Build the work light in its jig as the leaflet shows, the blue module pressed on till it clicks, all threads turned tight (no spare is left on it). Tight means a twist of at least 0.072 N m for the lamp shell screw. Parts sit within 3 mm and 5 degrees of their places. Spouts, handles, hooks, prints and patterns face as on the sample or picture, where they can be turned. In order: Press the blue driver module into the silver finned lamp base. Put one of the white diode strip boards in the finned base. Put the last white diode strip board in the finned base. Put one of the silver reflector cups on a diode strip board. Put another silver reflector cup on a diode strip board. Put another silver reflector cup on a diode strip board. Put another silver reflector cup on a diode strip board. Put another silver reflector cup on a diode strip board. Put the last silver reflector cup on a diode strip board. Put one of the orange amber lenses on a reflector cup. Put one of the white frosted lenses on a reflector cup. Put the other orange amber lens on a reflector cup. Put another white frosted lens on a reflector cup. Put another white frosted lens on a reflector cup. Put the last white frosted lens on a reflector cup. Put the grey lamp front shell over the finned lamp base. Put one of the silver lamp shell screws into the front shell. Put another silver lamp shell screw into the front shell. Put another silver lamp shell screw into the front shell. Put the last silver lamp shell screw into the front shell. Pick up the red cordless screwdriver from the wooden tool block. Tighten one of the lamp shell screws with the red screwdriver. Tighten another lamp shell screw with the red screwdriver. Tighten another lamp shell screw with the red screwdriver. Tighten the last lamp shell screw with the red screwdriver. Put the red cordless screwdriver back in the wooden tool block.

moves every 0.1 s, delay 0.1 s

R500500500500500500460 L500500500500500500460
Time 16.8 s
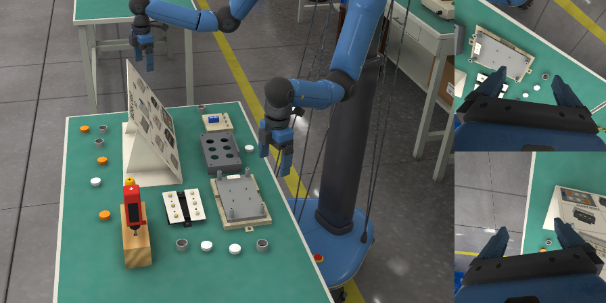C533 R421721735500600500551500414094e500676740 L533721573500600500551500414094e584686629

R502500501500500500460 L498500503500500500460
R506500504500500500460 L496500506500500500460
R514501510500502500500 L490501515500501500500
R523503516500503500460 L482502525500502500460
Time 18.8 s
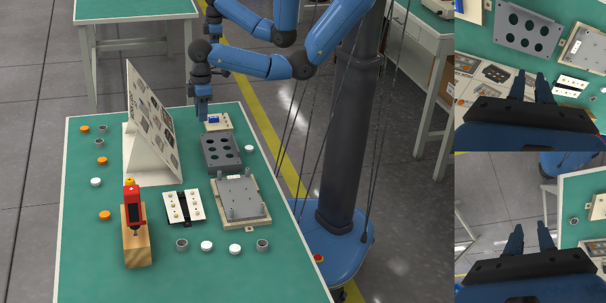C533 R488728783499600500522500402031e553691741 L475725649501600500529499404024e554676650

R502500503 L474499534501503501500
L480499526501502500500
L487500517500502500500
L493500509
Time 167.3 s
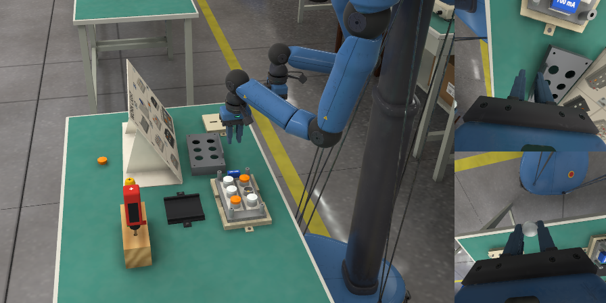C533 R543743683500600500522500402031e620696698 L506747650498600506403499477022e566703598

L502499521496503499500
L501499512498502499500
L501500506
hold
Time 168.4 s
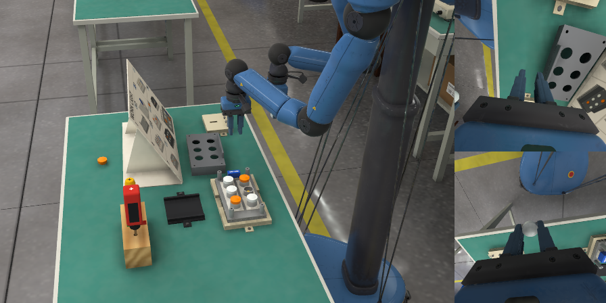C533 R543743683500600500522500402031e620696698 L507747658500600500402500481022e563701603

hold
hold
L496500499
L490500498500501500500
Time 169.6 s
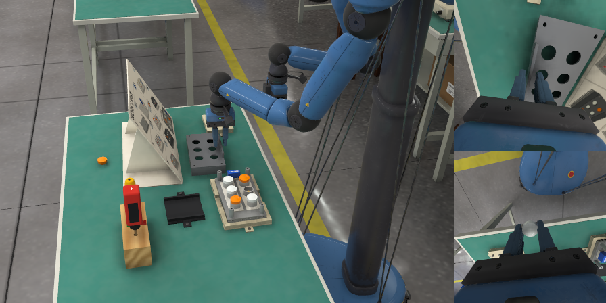C533 R543743683500600500522500402031e620696698 L494759655500600500401500485022e556699605

L500504500
hold
L501500500500500500478
hold
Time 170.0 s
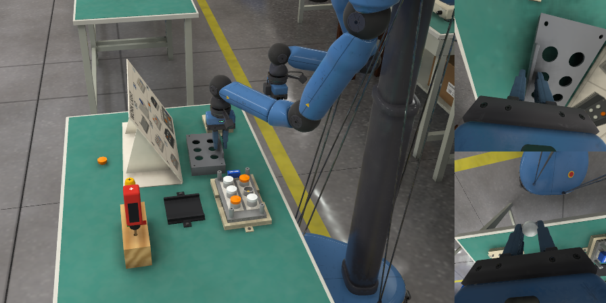C533 R543743683500600500522500402031e620696698 L494760655500600500401500485022e556699605

hold
hold
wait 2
L500499500
L500494500
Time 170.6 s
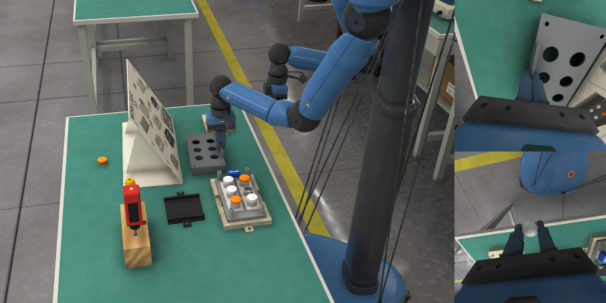C533 R543743683500600500522500402031e620696698 L494760655500600500401500485005e556699605

L500488499
L500481497
L500474493
L501470481
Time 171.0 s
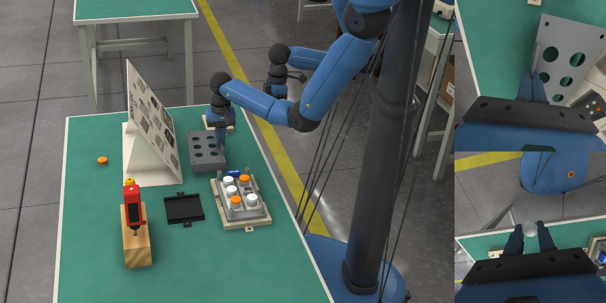C533 R543743683500600500522500402031e620696698 L494754654500600500401500485005e557699604

L502470469500499500500
L503478464500492500500
L503488465500486500500
L502494471499483500500
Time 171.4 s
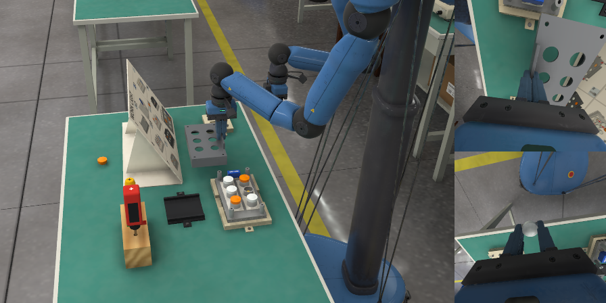C533 R543743683500600500522500402031e620696698 L495743641499600501403500477005e561702597

L501497477499482500500
L501498480500482500500
L501499480500482500500
L501499480500482500500
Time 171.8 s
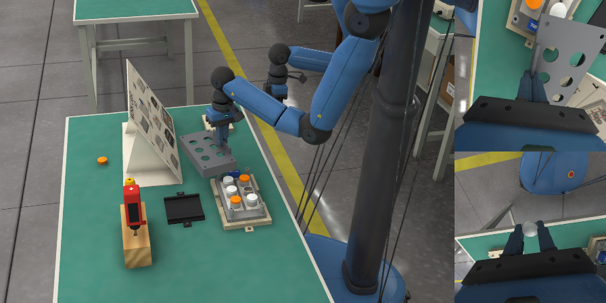C533 R543743683500600500522500402031e620696698 L496741631500600500413500451005e564703593

L501499480500482500500
L501499480500483500500
L502500480499483500500
L502500481499482500500
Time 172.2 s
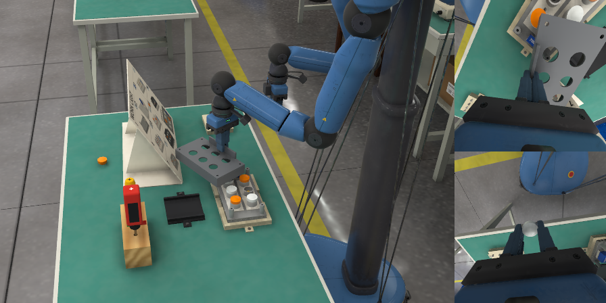C533 R543743683500600500522500402031e620696698 L496741622500600500430500429005e567704590

L501500481500482500500
L501499480500482500500
L501499479500483500500
L501499479500483501500
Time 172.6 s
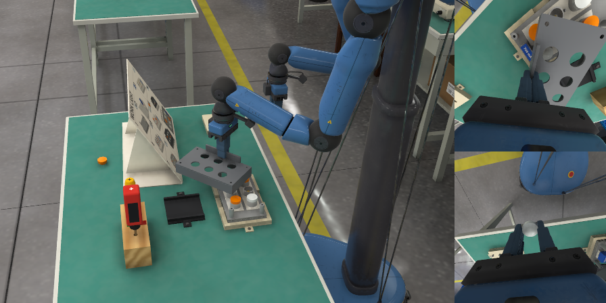C533 R543743683500600500522500402031e620696698 L497741613500600500452500412005e570705587

L502500480499482501500
L502500480499481500500
L501499479500481500500
L501499479500482500500
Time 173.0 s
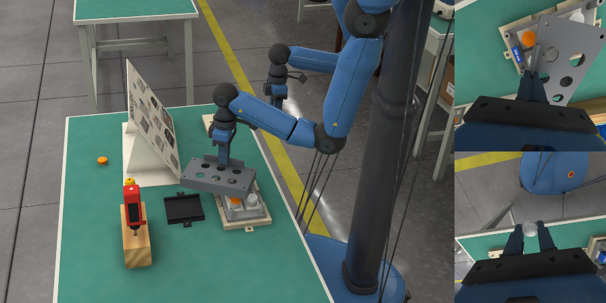C533 R543743683500600500522500402031e620696698 L497742604500600500479500402005e573705585

L502500479500482500500
L502499479499482500500
R500499499 L501499479499482500500
R499500496 L501500480500481500500
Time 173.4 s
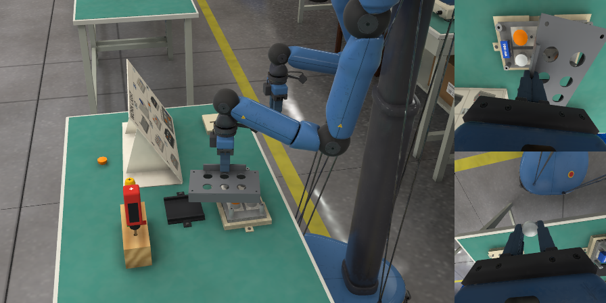C533 R543743683500600500522500402031e620696698 L498741594500600500507500400005e574705584

R497500490 L502500480500481500500
R493501480 L502499479499482500500
R490502469 L501499479499482500500
R487502461 L500499479500482500500
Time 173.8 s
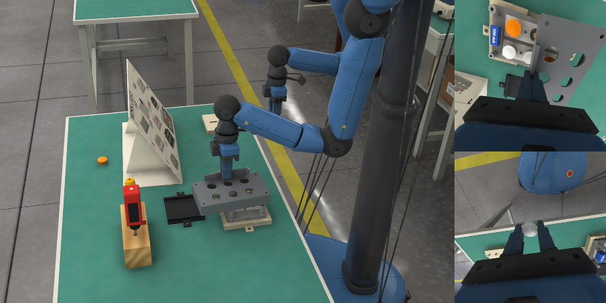C533 R540744676500600500522500402031e613698704 L499742585499600500535500406005e576706582

R486502456 L501499479500482500500
R485503454 L501500479500482500500
R485503453 L501500479500481500500
R485502452 L501499479500481500500
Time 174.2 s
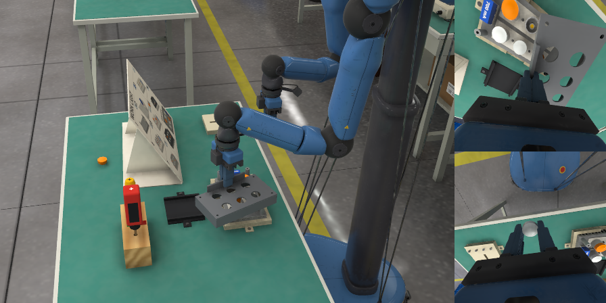C533 R534745657500600501522501402031e595704702 L499742576499600501560501420005e576706582

R485502451499501500500 L502499479499482500500
R484503450 L502499480499482499500
R484503450 L501499480500482500500
R484502450 L501499479500482500500
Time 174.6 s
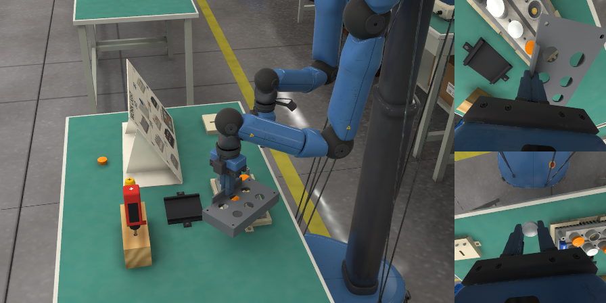C533 R528746635500600501521501402031e579706690 L500741567500600500581500441005e575706581

R484502450 L502500479500481500500
R484503450 L502500479499481500500
R484503451 L502499480499482500500
R485502453 L501499480500482499500
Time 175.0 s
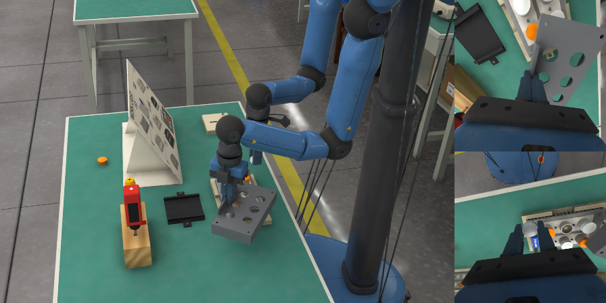C533 R520748612500600501521501402031e566703672 L501742557499600500594501467005e574705579

R486502458 L501499479500482499500
R489501467 L501499479500482500500
R492501477 L502500480500482500500
R496500486 L502499481499483500500
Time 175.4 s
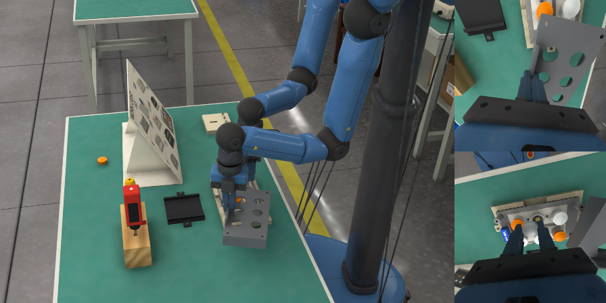C533 R515749595500600501521501402031e559699660 L501742548500600501600500495005e572705577

R498499494 L502498482499484500500
R500500499 L502499484500487500500
R500500500 L501499487500491500500
L500499492500495500500
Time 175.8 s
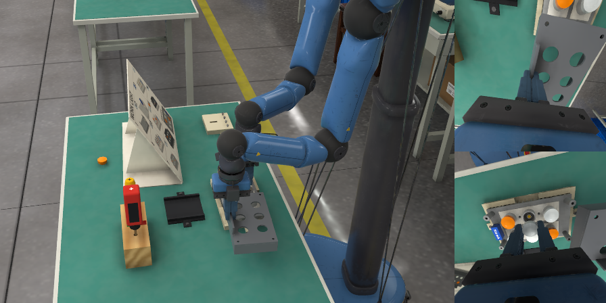C533 R514749592500600500521500402031e558698659 L502742540499600500599501517005e570705575

L500499495
L500499498500499499500
hold
hold
